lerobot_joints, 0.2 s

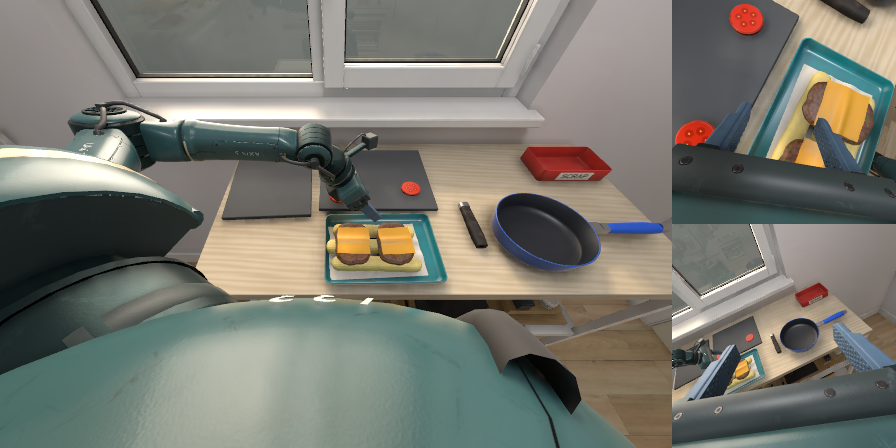R joints 46 93 27 129 -69 87 36, 301 -305 1386, 85 27 -46, 28 -96 -5, 110. L joints 64 62 -80 117 -113 50 14, 467 176 948, 40 -41 -82, -70 -71 2, 75. Torso joints 448. Base. Head 31 52. Camera 93 39 1368, 52 32 -79, 52 -85 0
{"right_j1.pos": 46.1, "right_j2.pos": 92.6, "right_j3.pos": 26.5, "right_j4.pos": 128.8, "right_j5.pos": -69.3, "right_j6.pos": 86.8, "right_j7.pos": 35.8, "right_grip.pos": 100, "left_j1.pos": 64.3, "left_j2.pos": 62.1, "left_j3.pos": -80.1, "left_j4.pos": 117.3, "left_j5.pos": -113.1, "left_j6.pos": 49.8, "left_j7.pos": 13.7, "left_grip.pos": 68, "t1.pos": 447.7, "forward.pos": 0.0, "left.pos": 0.0, "turn_left.pos": 0.0, "pan.pos": 31.4, "tilt.pos": 52.1}

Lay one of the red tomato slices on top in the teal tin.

{"right_j1.pos": 46.1, "right_j2.pos": 92.6, "right_j3.pos": 26.5, "right_j4.pos": 128.8, "right_j5.pos": -69.3, "right_j6.pos": 86.8, "right_j7.pos": 35.8, "right_grip.pos": 100, "left_j1.pos": 65.0, "left_j2.pos": 65.8, "left_j3.pos": -81.2, "left_j4.pos": 113.3, "left_j5.pos": -112.1, "left_j6.pos": 47.4, "left_j7.pos": 14.6, "left_grip.pos": 68, "t1.pos": 447.8, "forward.pos": 0.1, "left.pos": -0.1, "turn_left.pos": 0.0, "pan.pos": 31.4, "tilt.pos": 52.1}
